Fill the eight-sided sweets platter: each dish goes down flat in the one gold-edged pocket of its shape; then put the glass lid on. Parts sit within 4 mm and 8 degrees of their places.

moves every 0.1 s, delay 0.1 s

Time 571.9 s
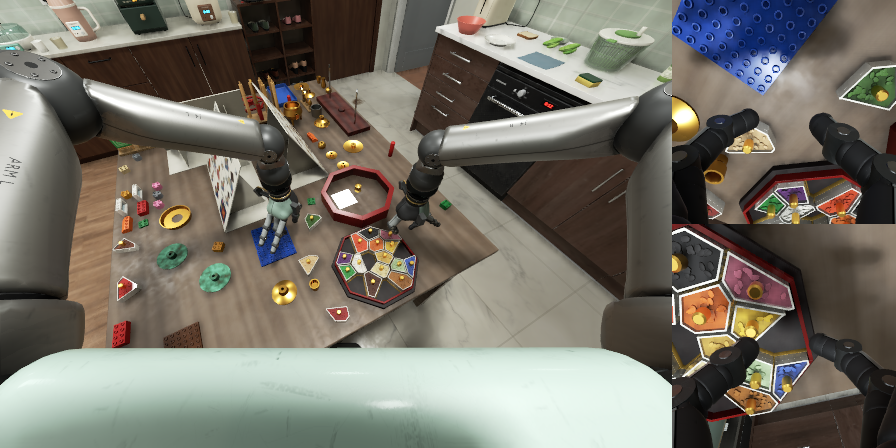C556 R553651350502600501596498527036t500472645i523598633m500526646r477603629e600537311 L461650350499600498553502585036t500528644i523398630m500474647r477397629e411534318 E500556

hold
hold
L506500507500495500500
L513500517500489500500
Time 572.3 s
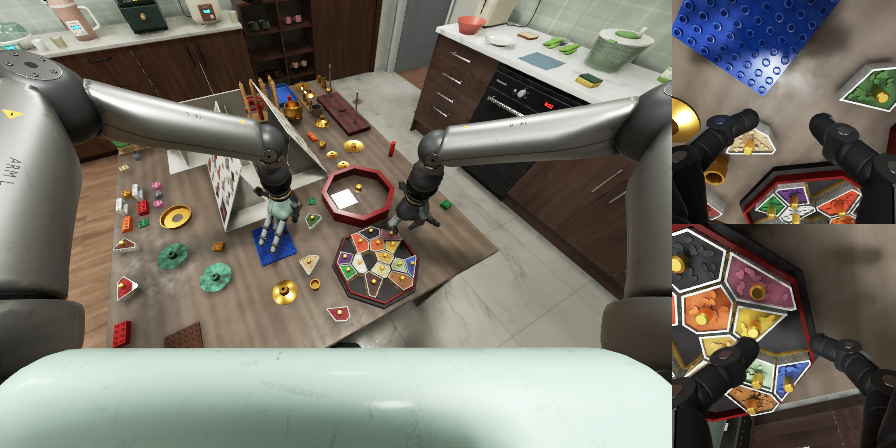C556 R553650350502600501596497527036t500472645i523598633m500526646r477603629e600537311 L461650351499600498552502585036t500528644i523398630m500474647r477397629e411534318 E500556

L521501529500482500500
L527503537500477500500
L528509539500475500500
L525514534500478500500
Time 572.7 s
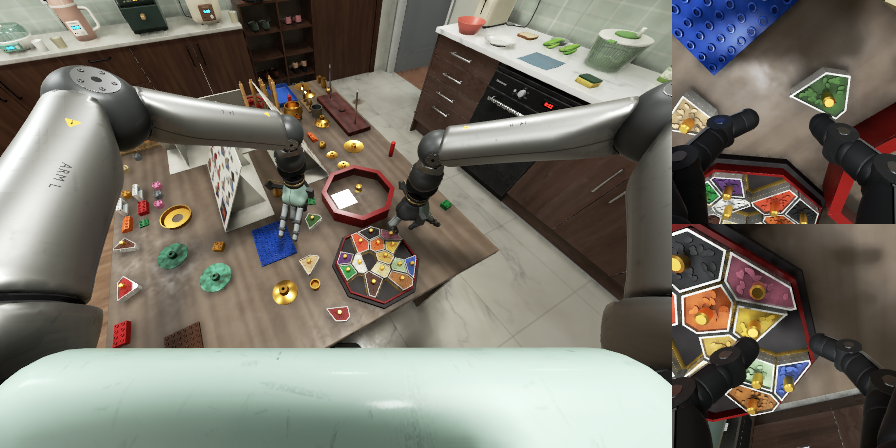C556 R553650350503600501596497527036t500472645i523598633m500526646r477603629e600537311 L471651365499600498526502597036t500528644i523398630m500474647r477397629e422539321 E500556

L515519520500486500500
L505520507
L499513500
hold
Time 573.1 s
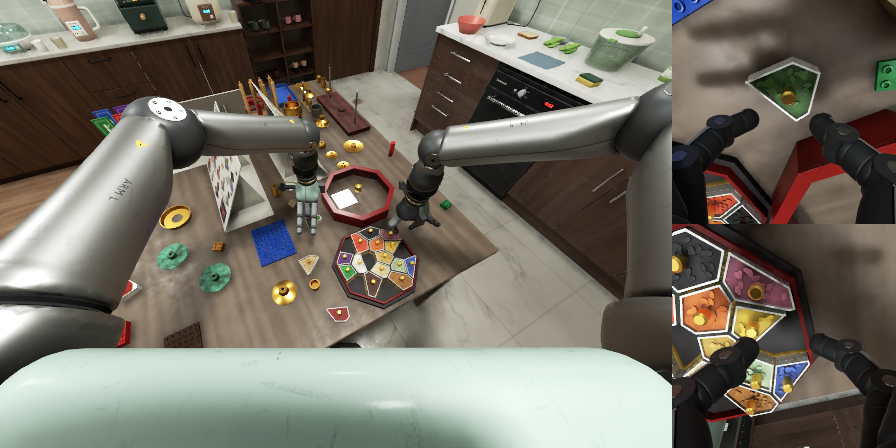C556 R553651350502600501596498527036t500472645i523598633m500526646r477603629e600537311 L476660372499600496509504600036t500528644i523398630m500474647r477397629e435549323 E500556

hold
hold
L500508500501491499500t500499501m500502500
L499517501501484499500t500496501m500505500
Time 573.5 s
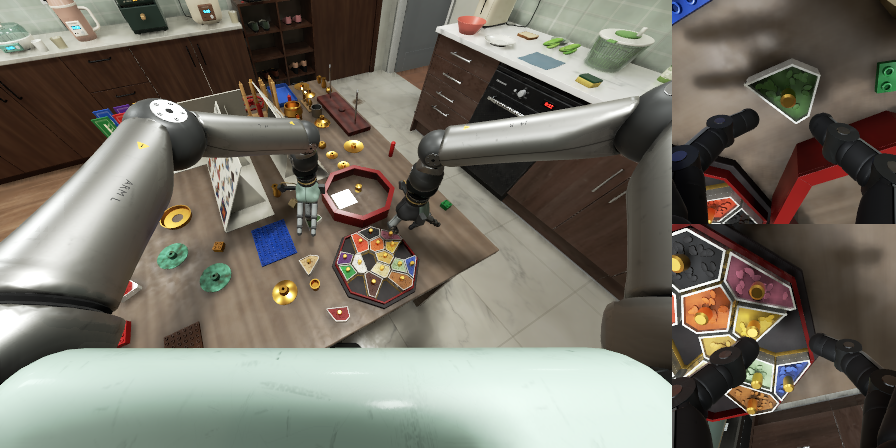C556 R553650350502600501596497527036t500472645i523598633m500526646r477603629e600537311 L477660373500600497507503600036t500528644i523398630m500474647r477397629e436550324 E500556

L498519500500488500500
L499515499t500495500m500505500
L500509499t500494500m500505500
L500505499501500500500t500494500m500505500
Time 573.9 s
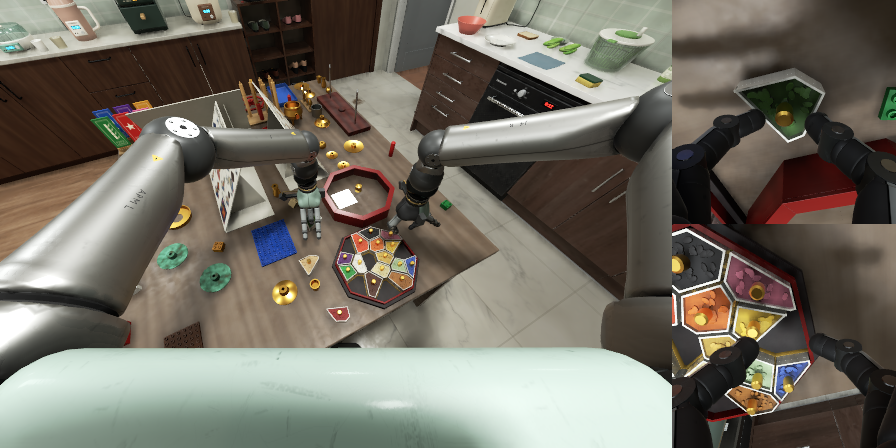C556 R553651350502600501596497527036t500472645i523598633m500526646r477603629e600537311 L476668373500600497493503600027t500524645i523398630m500479647r477397629e437556323 E500556

L499501499t500494500m500505500
L499500498t500494500m500505500
Lt500494500m500505500
Lt500494500m500505500
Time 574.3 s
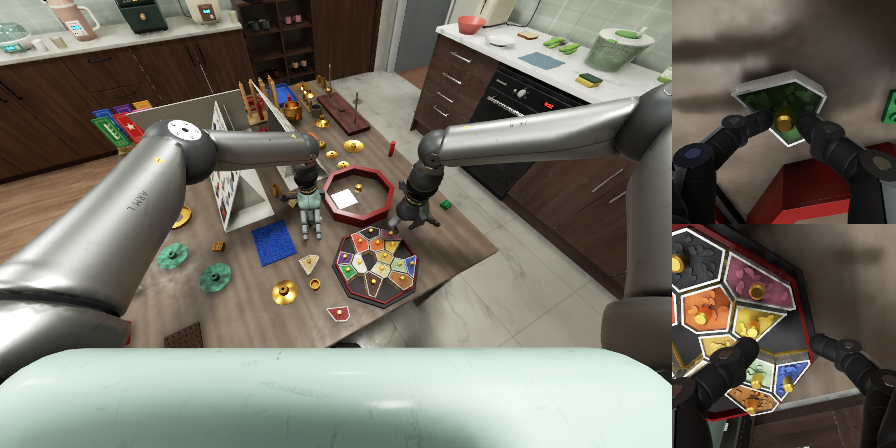C556 R553650350502600501596497527036t500472645i523598633m500526646r477603629e600537311 L476669373500600498493502600015t500518645i523398630m500485647r477397629e437557323 E500556

Lt500494500m500505500
Lt500498499m500504499
Lt500494497i500502501m500511495r500502502
L499497499t500490495i500505504m500517492r500505505
L499486499t500488494i500506505m500518491r500508506
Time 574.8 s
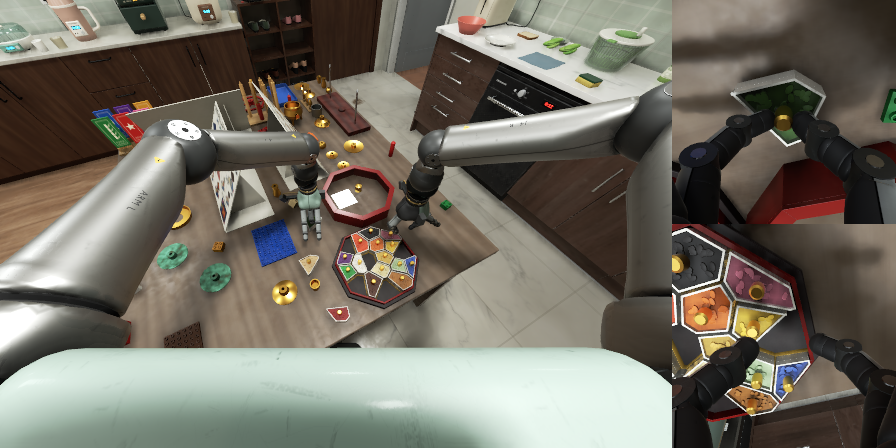C556 R553650350502600501596497527036t500472645i523598633m500526646r477603629e600537311 L476669373500600498493502600010t500515645i523398630m500487647r477398630e437557323 E500556

L499470498t500488495i500506505m500518492r500507506
L500452497500499500500i500506505r500506505
L504443491500497500500i500507505r500507505e490463499
L515458473499491500500i500507505e491473498
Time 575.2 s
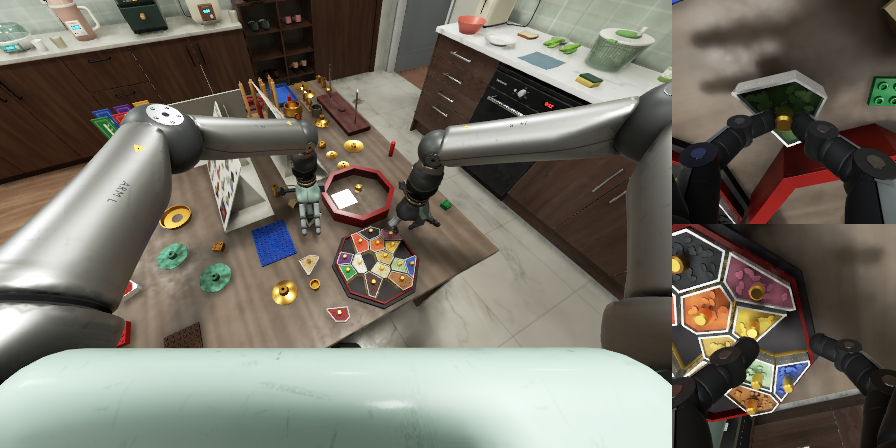C556 R553651350502600501596498527036t500472645i523598633m500526646r477603629e600537311 L477657373500600498492502600008t500514645i523405636m500488646r477405636e433549323 E500556

L527478454499484500500e492490499
L533493445499480500500i500506504r500504502e496503500
L534498444500479500500i500504502r500505503e502506501
L534502442500478500500e511507501
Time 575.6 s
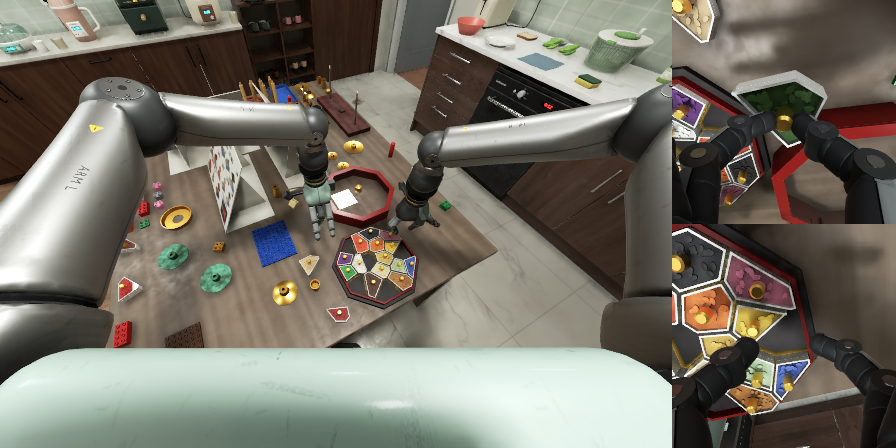C556 R553651350502600501596497527036t500472645i523598633m500526646r477603629e600537311 L487646357501600498472502596008t500514645i523412640m500488646r477412640e428543323 E500556

L536499443500478500500r500505503e517500502
L535499443499478500500i500503502r500503501e523502502
L536499442499478500500i500504502e528500502
L535502442499478500500e535501500
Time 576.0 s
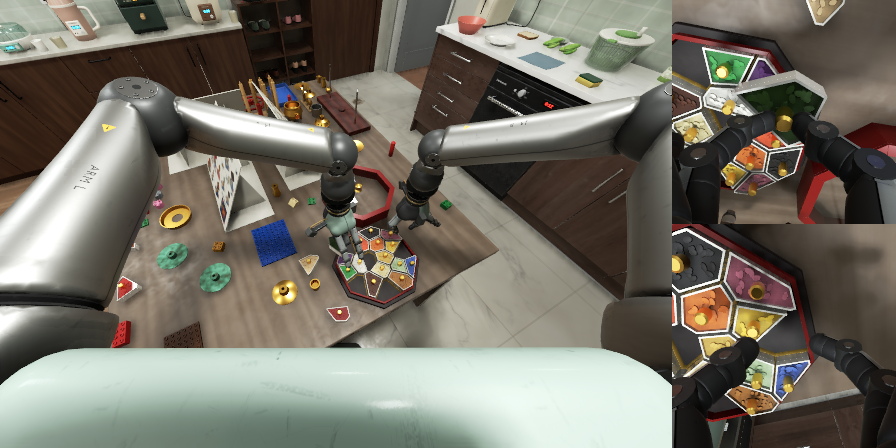C556 R553650350502600501596498527036t500472645i523598633m500526646r477603629e600537311 L502645332501600499443501582008t500514645i523415642m500488646r477417643e435543323 E500556

L532505447500480500500i500501501r500503501e533507500
L522515463500486499500i500502501r500504502e525515499
Re499501501 L510522481499493499500e514519499
L502517493499497500500i500499499
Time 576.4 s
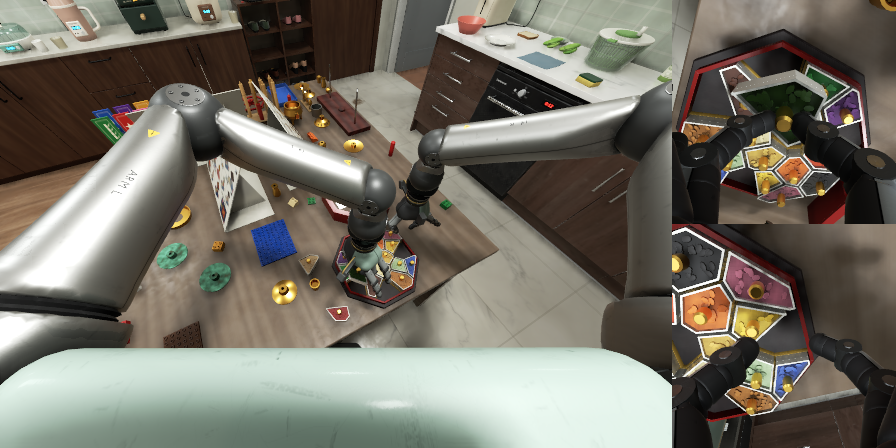C556 R553650350502600501596498527036t500472645i523598633m500526646r477603629e600536311 L515648311502600500423501564008t500514645i523418644m500488646r477420644e448545324 E500556

Li500499499
Li500501500
hold
hold
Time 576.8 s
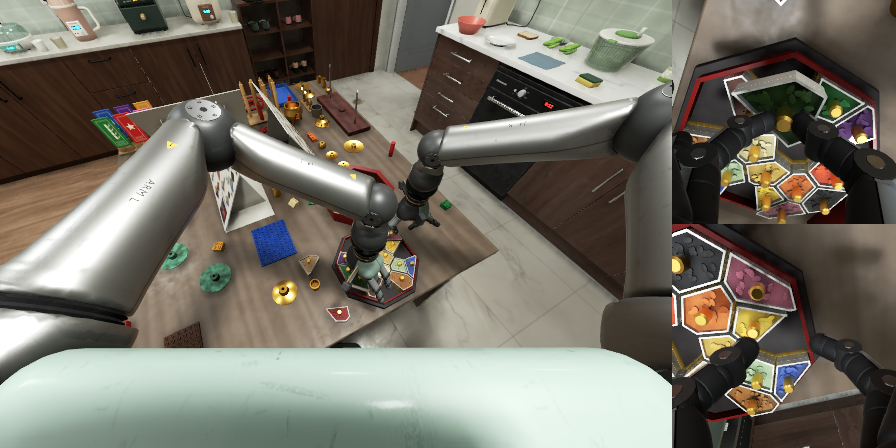C556 R553651350502600501596498527036t500472645i523598633m500526646r477603629e600537311 L516653309501600499421502561008t500514645i523419644m500488646r477422645e450549323 E500556

Li500502501
hold
L498499500
hold
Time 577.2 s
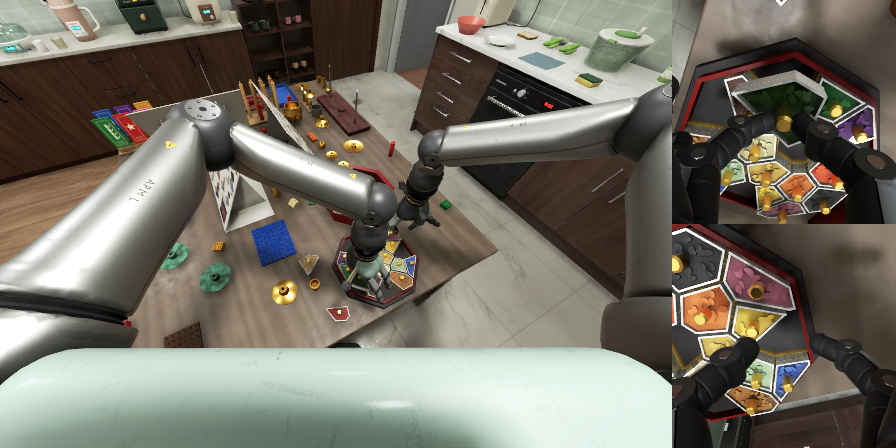C556 R553651350502600501596498527036t500472645i523598633m500526646r477603629e600537311 L516653309501600499421502562008t500514645i523422645m500488646r477422645e450549323 E500556

hold
hold
L499506499500499499500
L499513500500498498500
L499515500
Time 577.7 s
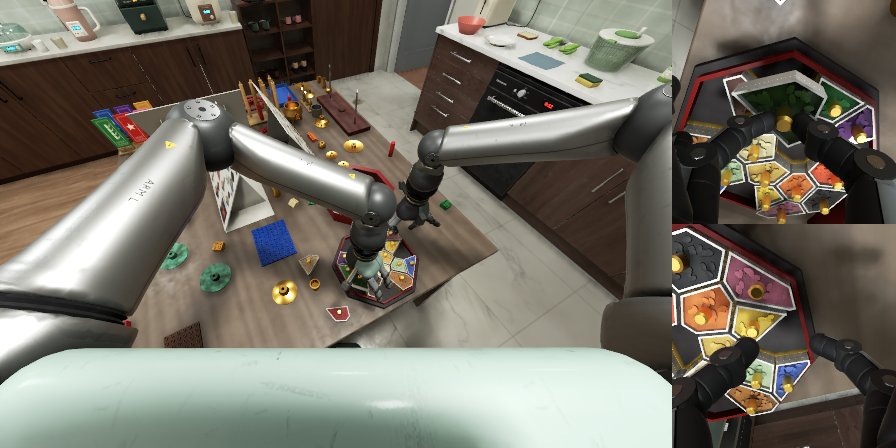C556 R553651350502600501596498527036t500472645i523598633m500526646r477603629e600537311 L516654310502600499421502561008t500514645i523422645m500488646r477422645e450550323 E500556

L499513500
L499513499
L500512498
L500511499
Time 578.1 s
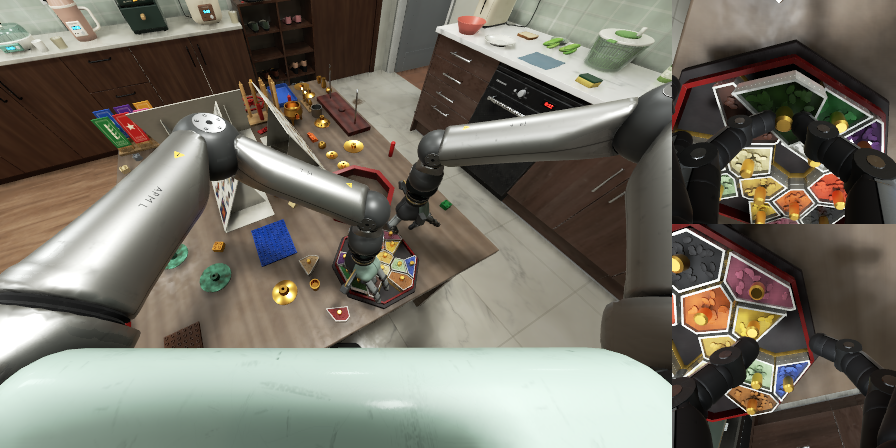C556 R553651350502600501596498527036t500472645i523598633m500526646r477603629e600537311 L516660310503600498420503560008t500514645i523422645m500488646r477422645e450555323 E500556

L499509499
L498507499
L499504499
hold
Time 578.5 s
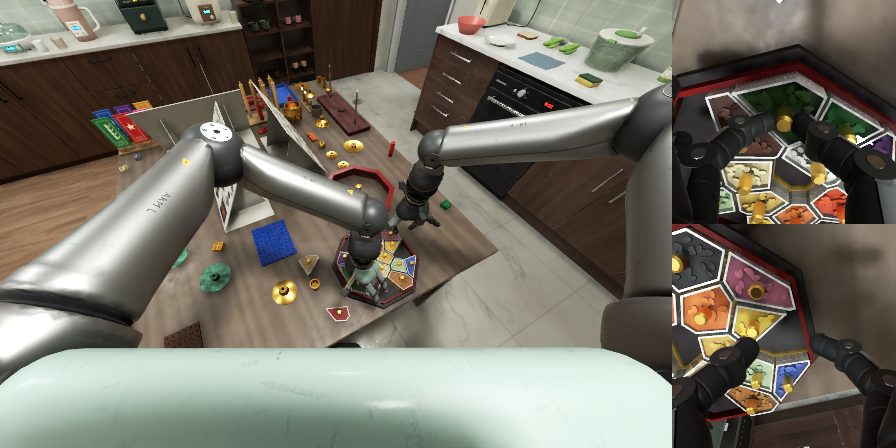C556 R553651350502600501596498527036t500472645i523598633m500526646r477603629e600537311 L516665310503600498420503560008t500514645i523422645m500488646r477422645e450558323 E500556

hold
L499499499
hold
Lt500492497m500514494
L499500500t500497499m500505498
Lt500501500m500499500
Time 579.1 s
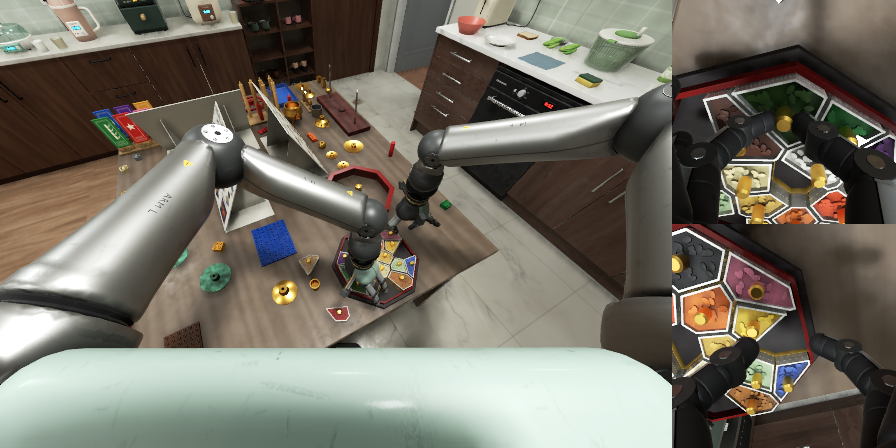C556 R553651350502600501596498527036t500472645i523598633m500526646r477603629e600537311 L516665310503600499420503560008t500514645i523422645m500488646r477422645e450558323 E500556

L499500499
Lt500501500
Lt500501500m500499500
L499498499t500503500m500497500
L499489499t500508500i500492496m500493500r500492496
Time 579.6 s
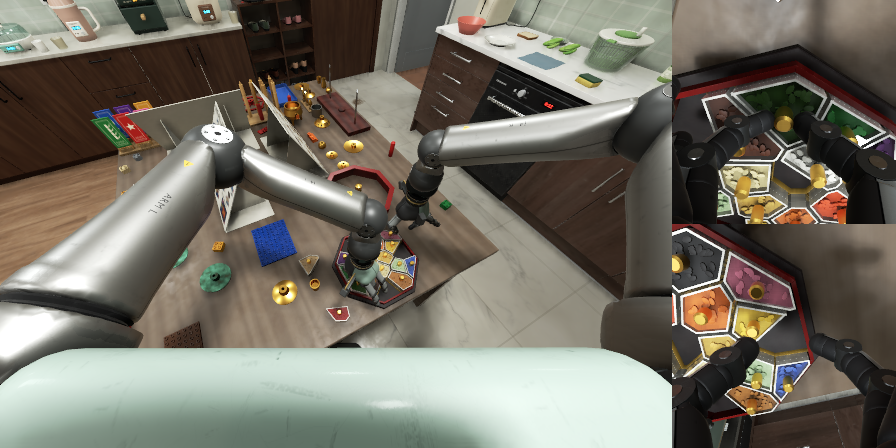C556 R553651350502600501596498527036t500472645i523598633m500526646r477603629e600537311 L516666310503600499420503560013t500516645i523422645m500485647r477422645e450558323 E500556

L497478499t500511500i500486492m500490500r500486492
L487468499500503500500t500510500i500483489m500490500r500484491
L473465498500506500500i500485490r500485490e472473504
L456476499500508500500i500489492m500497500r500488491e457477502
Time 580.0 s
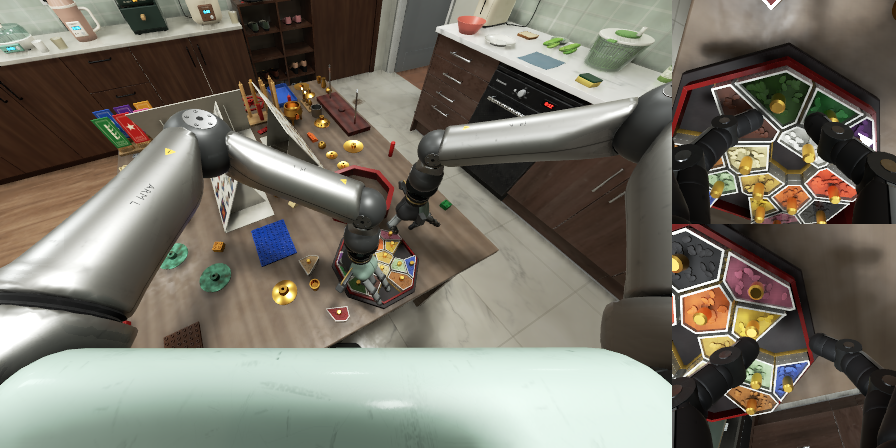C556 R553651350502600501596498527036t500472645i523598633m500526646r477603629e600537311 L512655310503600499422504563032t500525645i523409637m500476647r477408638e447553323 E500556

L443491499499511500500i500493494r500492493e447486498
L437499499499512500500i500495496r500495495e441490494
L435500498500512500500r500497497
L436500498500512501500
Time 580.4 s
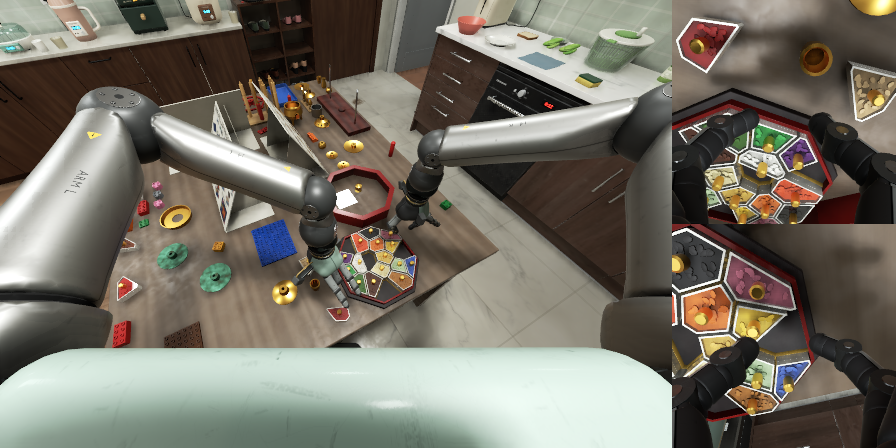C556 R553651350502600501596498527036t500472645i523598633m500526646r477603629e600537311 L488651310504600498433504574036t500528645i523399630m500474647r477399630e425545323 E500556

L437500498500512501500
L437500499500513501500e441493474
L438500499500512501500e443493469
L438499499500512500500e446495463
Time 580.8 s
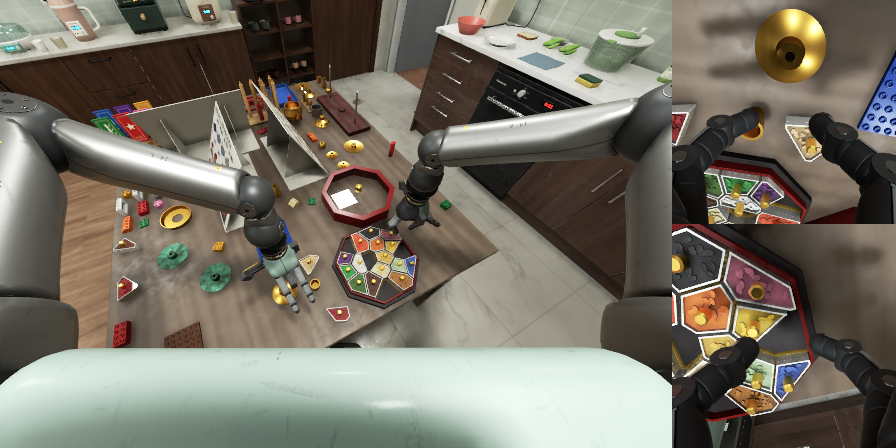C556 R553651350502600501596497527036t500472645i523598633m500526646r477603629e600537311 L461651310502600497448504585036t500528645i523398629m500474647r477398629e399542314 E500556

L437499499500512500500e444504455
L437499498500513501500e448508451
L436500498500513501500e453506447
L437500499500512500500e458509443
